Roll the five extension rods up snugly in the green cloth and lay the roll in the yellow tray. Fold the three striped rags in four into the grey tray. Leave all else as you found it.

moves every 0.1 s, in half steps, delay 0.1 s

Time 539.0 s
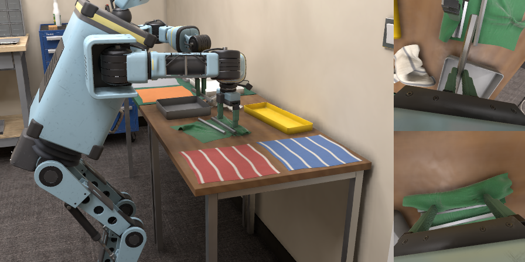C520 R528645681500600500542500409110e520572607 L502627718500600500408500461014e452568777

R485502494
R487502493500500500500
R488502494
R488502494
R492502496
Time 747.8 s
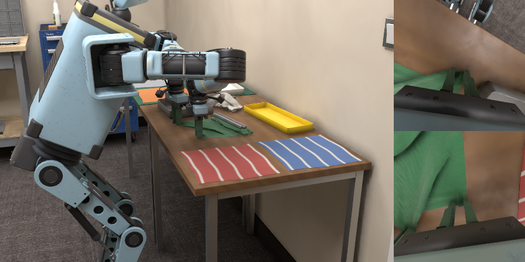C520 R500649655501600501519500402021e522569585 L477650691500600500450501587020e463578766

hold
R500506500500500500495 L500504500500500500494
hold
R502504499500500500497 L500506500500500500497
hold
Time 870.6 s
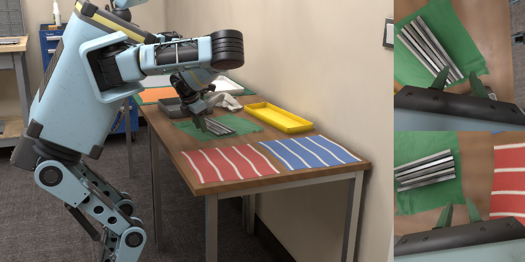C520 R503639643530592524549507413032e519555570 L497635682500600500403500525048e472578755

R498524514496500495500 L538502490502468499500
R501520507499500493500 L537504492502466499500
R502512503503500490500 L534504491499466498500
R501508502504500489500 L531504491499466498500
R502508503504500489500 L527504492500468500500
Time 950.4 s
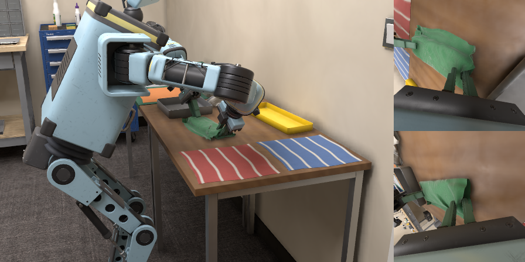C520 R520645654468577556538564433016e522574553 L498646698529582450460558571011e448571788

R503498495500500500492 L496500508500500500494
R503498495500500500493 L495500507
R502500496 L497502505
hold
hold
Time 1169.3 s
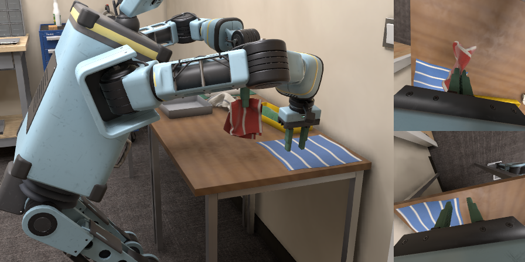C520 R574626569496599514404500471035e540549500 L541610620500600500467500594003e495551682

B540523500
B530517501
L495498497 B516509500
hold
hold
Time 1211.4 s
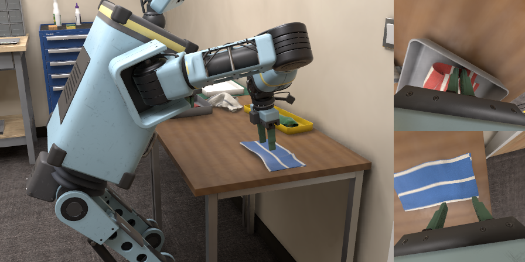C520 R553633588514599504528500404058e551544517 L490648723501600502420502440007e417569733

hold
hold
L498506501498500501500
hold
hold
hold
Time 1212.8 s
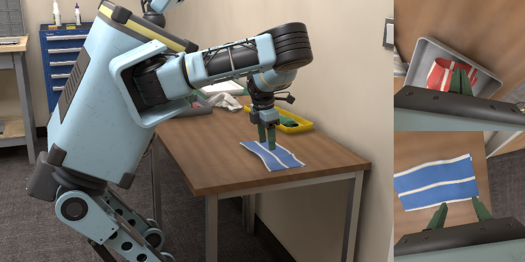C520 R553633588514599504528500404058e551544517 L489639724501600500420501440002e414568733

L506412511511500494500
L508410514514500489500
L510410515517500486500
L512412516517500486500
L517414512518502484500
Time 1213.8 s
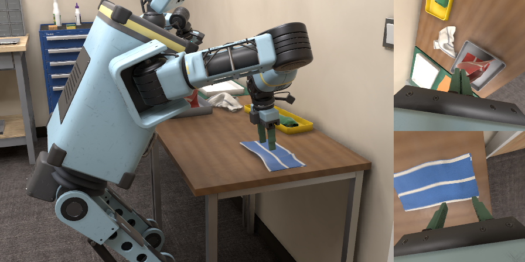C520 R553633588514599504528500404058e551544517 L499593728530590530424542450002e411565732

L533420487520508477500
L535422483517508476500
L536424477516508475500
L537426469513510475500
L540426461511510476500
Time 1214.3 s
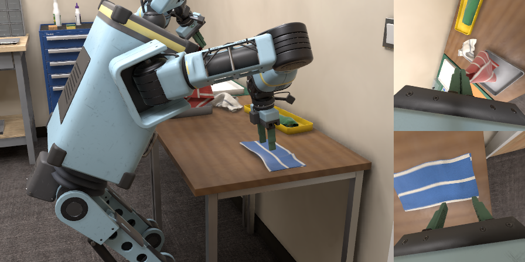C520 R553633588514599504528500404058e551544517 L508572722552576540433565464002e417562733

L539432456510510477500e537474502
L537442456510508480500e532470502
L527454463508506484500
L521468471506504488500
L512484486
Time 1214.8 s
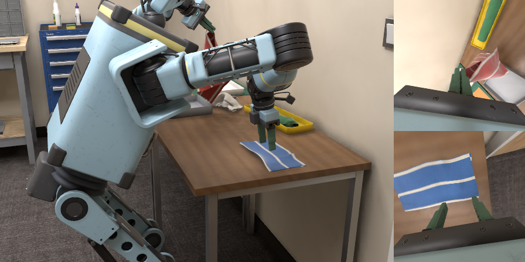C520 R553633588514599504528500404058e551544517 L516558712566563542442578474002e426555734

L505496496500502497500
hold
L498500501
hold
hold
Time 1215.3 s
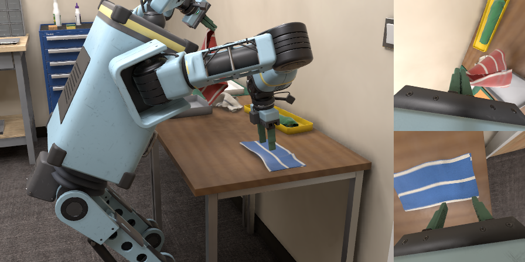C520 R553633588514599504528500404058e551544517 L517557712567562541443578475002e427555734

hold
hold
hold
hold
hold
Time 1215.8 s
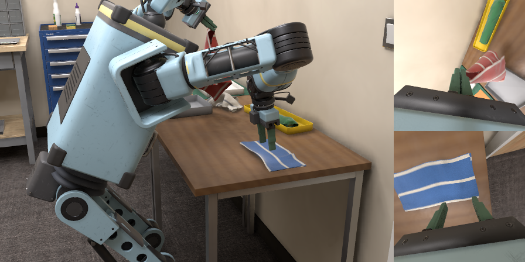C520 R553633588514599504528500404058e551544517 L517557712567562541443578475002e427555734

hold
hold
hold
hold
hold
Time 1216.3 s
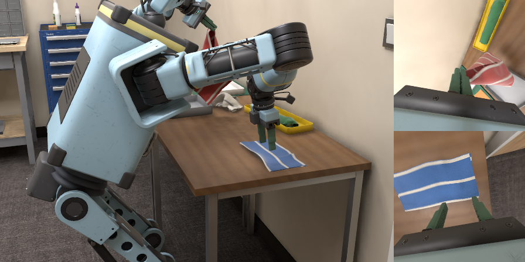C520 R553633588514599504528500404058e551544517 L517557712567562541443578475002e427555734

hold
hold
hold
hold
hold
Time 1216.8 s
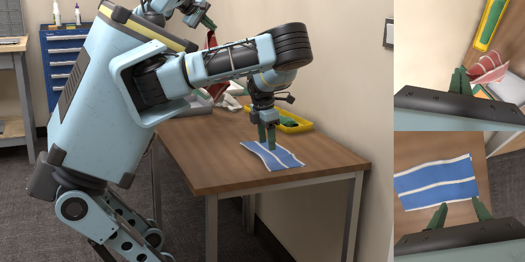C520 R553633588514599504528500404058e551544517 L517557712567562541443578475002e427555734

hold
hold
hold
hold
hold
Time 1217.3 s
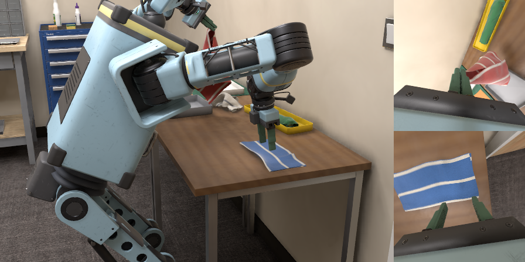C520 R553633588514599504528500404058e551544517 L517557712567562541443578475002e427555734

hold
hold
hold
hold
hold
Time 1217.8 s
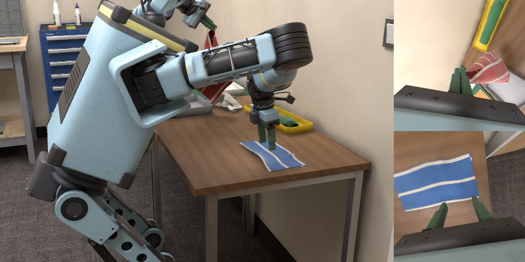C520 R553633588514599504528500404058e551544517 L517557712567562541443578475002e427555734

hold
hold
hold
hold
hold
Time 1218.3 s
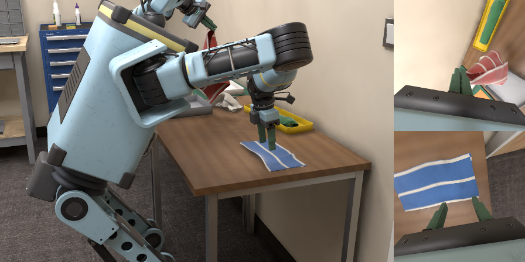C520 R553633588514599504528500404058e551544517 L517557712567562541443578475002e427555734

hold
hold
hold
hold
hold
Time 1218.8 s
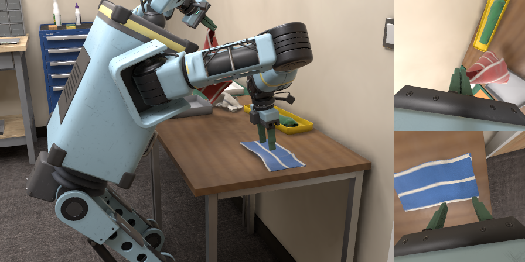C520 R553633588514599504528500404058e551544517 L517557712567562541443578475002e427555734

hold
hold
hold
hold
hold
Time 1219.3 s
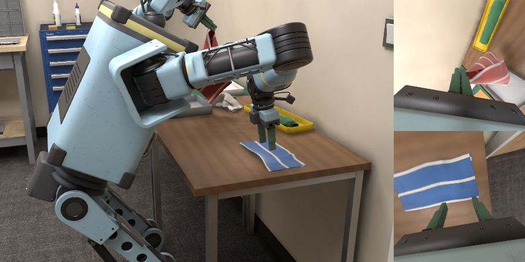C520 R553633588514599504528500404058e551544517 L517557712567562541443578475002e427555734

hold
hold
hold
hold
hold
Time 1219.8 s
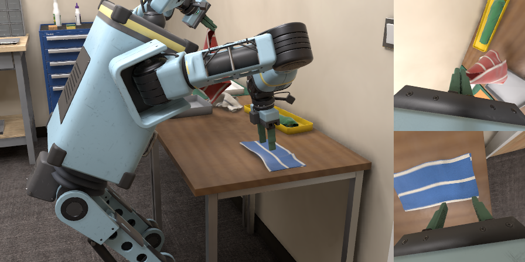C520 R553633588514599504528500404058e551544517 L517557712567562541443578475002e427555734

hold
hold
hold
hold
hold
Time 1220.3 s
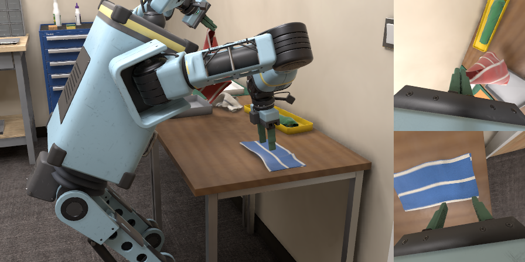C520 R553633588514599504528500404058e551544517 L517557712567562541443578475002e427555734

hold
hold
hold
hold
R500498500501502502500 L503500495503502500500
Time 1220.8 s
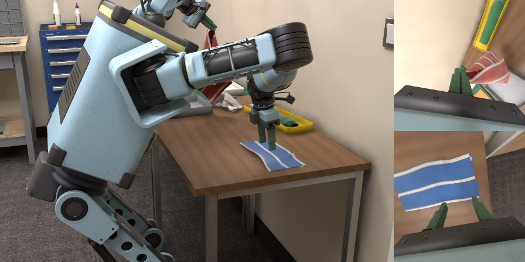C520 R553633588514599504528500404058e551544517 L517557712567562541443578475002e427555734

R500496497504508505500 L507500489507506502500
R501494494506514508500 L511498481509510505500
R501494492507518509497 L514498476509512505500
R501492492509520511500 L518498471512514506500
R501490492509522511500 L518498468515516506500
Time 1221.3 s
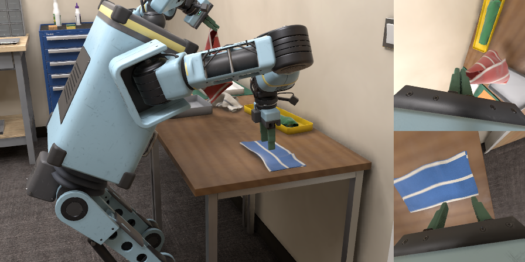C520 R554631587507599509516507401055e550545512 L520557707568561540438577486002e432552734

R501488492510522513500 L520498467515516506500
R502488493510522513500 L518498468513516507500
R501490494510524513500 L518498468515516509500
R499490496510524513500 L519496470516516508500
R502488496510524513500e491502476 L518498471515516506500e525480493
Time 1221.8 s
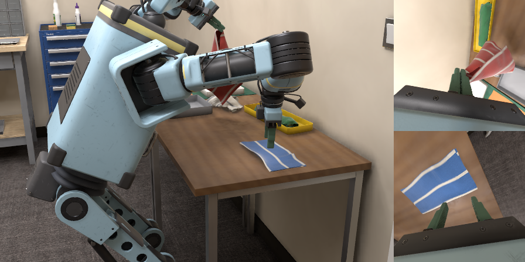C520 R554628585499599517493517402055e548547504 L525556698569561538432573507002e441548733

R502488496510522513497 L517498469513516507500
R500488497510522513500 L517498469513518507500
R500490497510524513500 L518498468513518507500
R502488499510524513500 L517498469515516506500
R503488500510522513500 L515500470516516508500
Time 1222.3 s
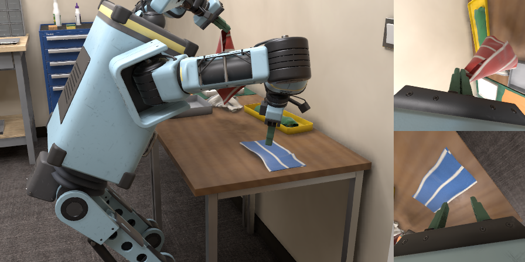C520 R554625584492596527469523408052e546549497 L530556690571561535430567526002e448543731

R501488502510522513500 L515500470515516509500
R501488502510524513500 L515500470513516507500
R501488502510524510497 L515500470515516506500
R500488503511522511500 L515500470515516506500
R500488503511520514500 L515500470515516506500e523480484
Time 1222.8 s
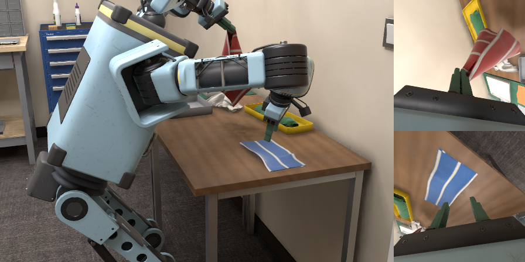C520 R554622585488592538448527419049e543551492 L534556682572561533431557545002e456540728

R500486503514518517500e490508480 L515500470515516506500
R499486506515514519500 L515498470515516506500
R499486506515514519500 L515498470515516506500
R498486507515514519500 L513500472517516505500
R498486507515512519500 L513500472517518505500
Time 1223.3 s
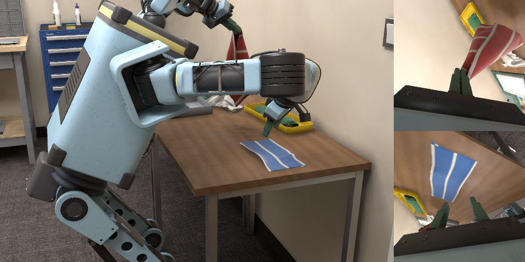C520 R554618586480583552432526431049e541555487 L538555674573561531436545562002e462535724

R499486508515512519500 L513500472515516506500
R500486510516514520500 L513500472515516506500
R500486510518514519500 L513500472515516506500
R499484508516512518500 L513500472515516506500
R499484511515512519500 L513500472517516505500
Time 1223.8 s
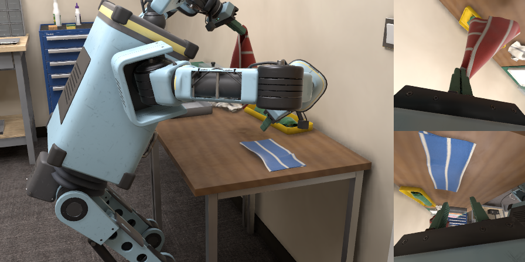C520 R554614588473570566421522443049e539560483 L542555667574561528445532577002e468533720

R499486511516514520500 L512500470517516505500
R500484513516514520500 L512500473515516506500
R499484511515512519500 L512500473515516506500e515484483
R498484514515512519500 L512500473517518505500
R500484513516514520500 L511500471515518503500
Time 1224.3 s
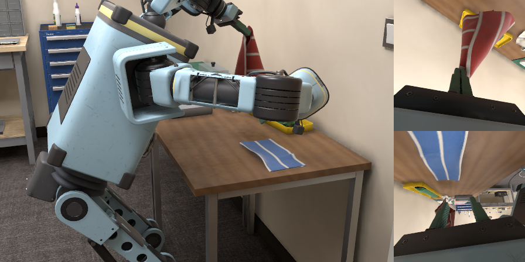C520 R554610592470555578411514456049e538565480 L545555659575561526456517588002e474529716

R501484514516514520500 L512500473515516506500
R501484514516514518500 L512500473515514506500
R500486513515512516500 L510500474514514505500
R499488511512510516500 L508500478512514503500
R499488511510508513500 L505498483510512503500
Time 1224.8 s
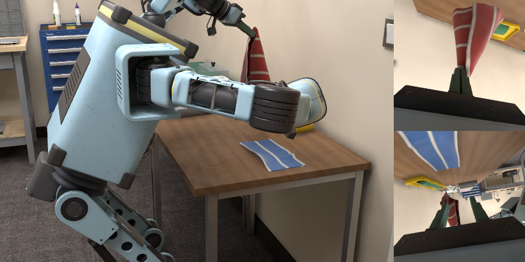C520 R554606595472538588405503468049e536570479 L548556652576561523468504595002e478527711

R499492508507506509500 L504500489507508502500
R501496504 L502500493504504502500
hold
R500500500
hold
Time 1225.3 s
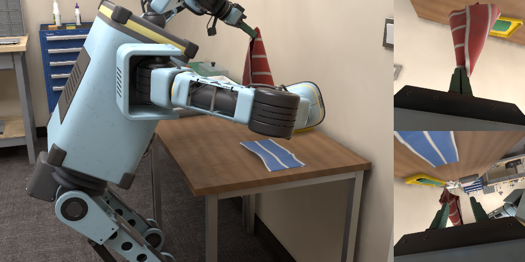C520 R554605596472534590404500471049e536571479 L549556651576561523472500596002e479526710

hold
hold
hold
hold
hold
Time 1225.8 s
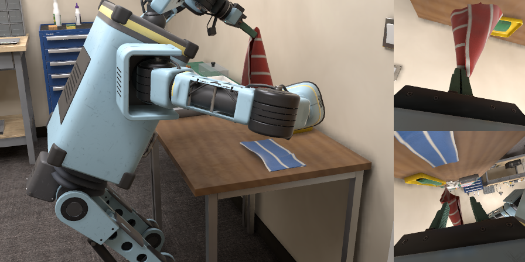C520 R554605596472534590404500470049e536571479 L549556651576561523472500596002e479526710

hold
hold
hold
hold
hold
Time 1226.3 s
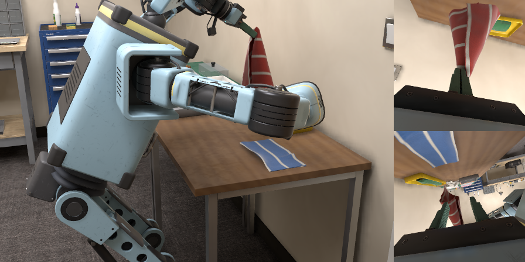C520 R554605596472534590404500470049e536571479 L549556651576561523471500596002e479526710

hold
hold
hold
hold
hold
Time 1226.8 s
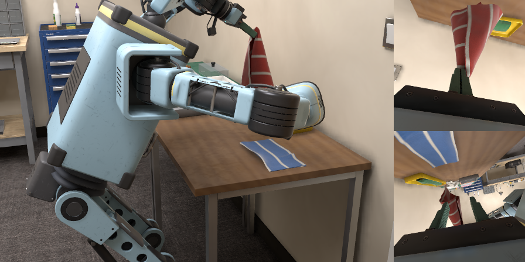C520 R554605596472534590404500470049e536571479 L549556651576561523471500596002e479526710

hold
hold
hold
hold
hold
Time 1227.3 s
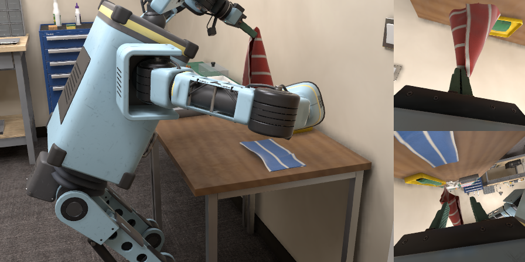C520 R554605596472534590404500470049e536571479 L549556651576561523471500596002e479526710

hold
hold
hold
hold
hold
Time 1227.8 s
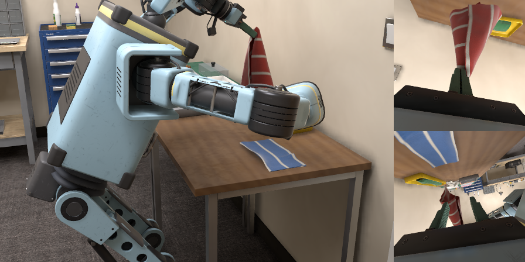C520 R554605596472534590404500470049e536571479 L549556651576561523471500596002e479526710

hold
hold
hold
hold
hold
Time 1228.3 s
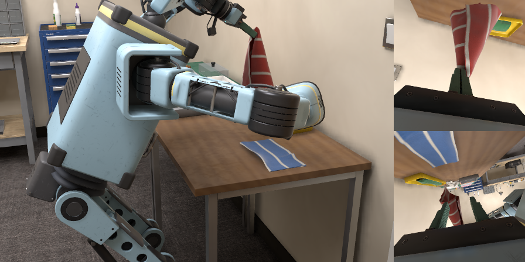C520 R554605596472534590404500470049e536571479 L549556651576561523472500596002e479526710

hold
hold
hold
hold
hold
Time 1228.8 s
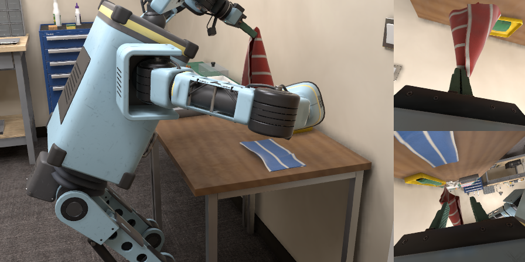C520 R554605596472534590404500470049e536571479 L549556651576561523472500596002e479526710

hold
hold
hold
hold
hold
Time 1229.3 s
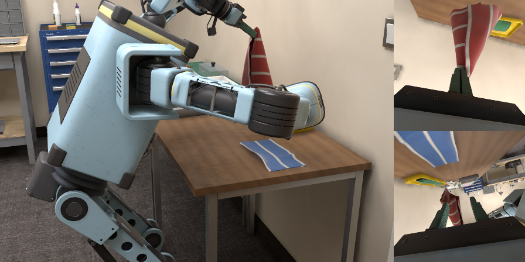C520 R554605596472534590404500470049e536571479 L549556651576561523472500596002e479526710

hold
hold
hold
R500498503503504500500 L504500499497498500500
R499498506503508500500e498494497 L508498497493494498500
R501498507503512500500 L511498494490490497500
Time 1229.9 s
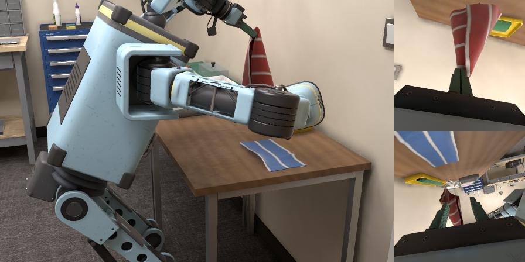C520 R554605597474533591404500472049e536571478 L549556650576561522470502595002e480527710

R502494509503514500497 L513498495488488497500
R500494513504516502500 L518498494483488495500
R501492514506520501500 L519498492482486494500
R501494514506520501500 L521498491482484494500
R501494514507520499500 L520498490482484494500
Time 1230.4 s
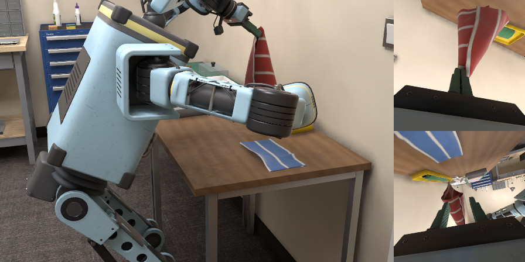C520 R554603600488530595401501487046e535570477 L553555649576561523459516590002e484527707

R500492516507520502500 L520498490481484495500
R500492516507520502497 L519498492481484495500
R501492517506518501500 L519498492482484494500
R499492518504518499500 L519498492482484494500
R499490518504520499500 L519498492482484494500e510498487
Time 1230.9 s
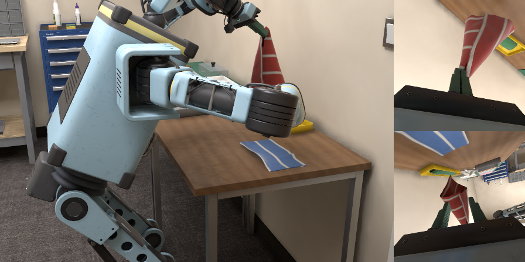C520 R554601604505524597400500505043e536569478 L559555646575561524448533579002e488528703

R501490517506520498500 L518498491481486495500
R500490520506520498500 L518496491481486495500
R502492522504520499497 L519496492483484495500
R500492520504518499500 L519498492483486495500
R501492517504516499500 L517500492485488494500
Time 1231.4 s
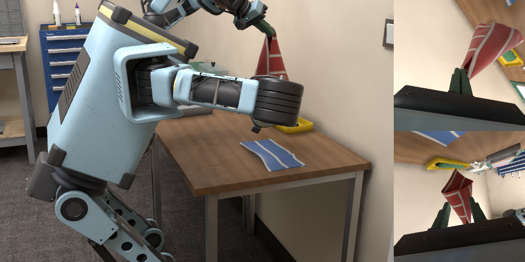C520 R554599609523519595403500523040e540566484 L564554644575562525439547564002e491529700

R500494513503512500500 L512500493489490496500
R500496510503510500500 L509498495492492499500
L504498499494496499500
hold
hold
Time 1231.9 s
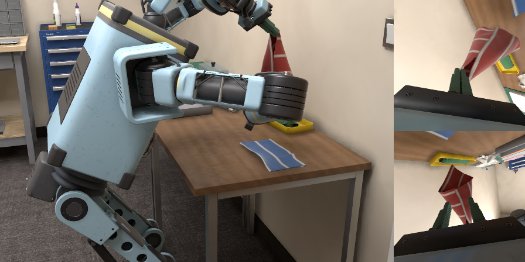C520 R554598612531517594405500532040e542566487 L567554643575562525437554556002e493529699

hold
hold
hold
hold
hold
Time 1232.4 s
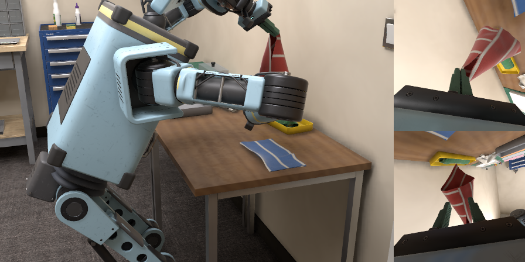C520 R554598612531517594405500531040e542566487 L567554643575562525437554556002e493529699

hold
hold
hold
hold
hold
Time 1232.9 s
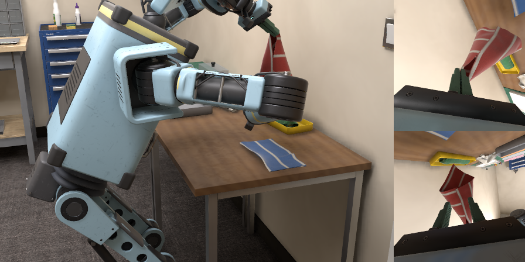C520 R554598612531517594405500531040e542566487 L567554643575562525437554556002e493529699

hold
hold
hold
hold
hold
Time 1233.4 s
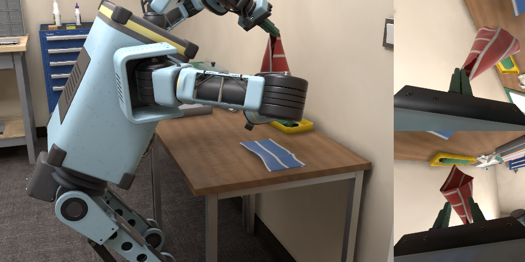C520 R554598612531517594405500531040e542566487 L567554643575562525437554556002e493529699

hold
hold
hold
hold
hold
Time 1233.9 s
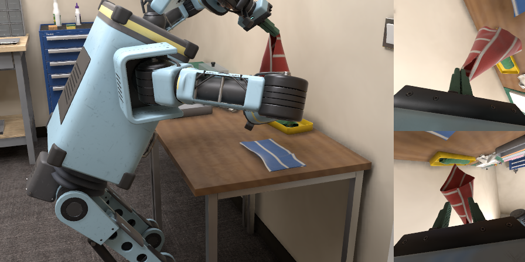C520 R554598612531517594405500531040e542566487 L567554643575562525437554556002e493529699

hold
hold
hold
hold
hold
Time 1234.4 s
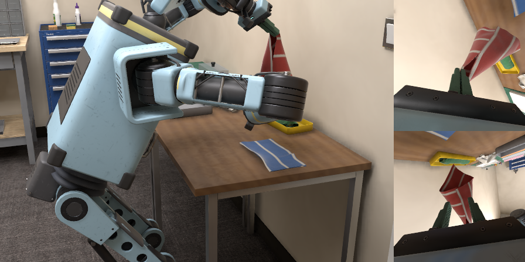C520 R554598612531517594405500531040e542566487 L567554643575562525437554556002e493529699

hold
hold
hold
hold
hold
